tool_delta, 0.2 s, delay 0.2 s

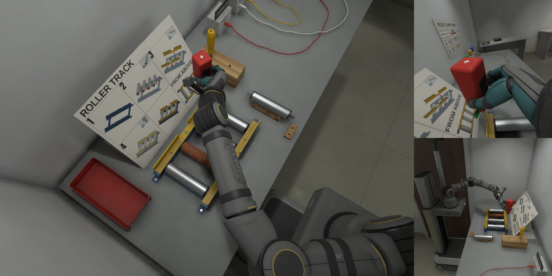R -8 572 414, -51 58 64, 79 2 61, 37, tips 13 12 106, 19 62 106, 3 62 106. Base. Camera 813, 0 94 35, 100 0 0

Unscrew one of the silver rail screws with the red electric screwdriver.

R478403469484501512485t502518498i499488498m500492497 B500500500
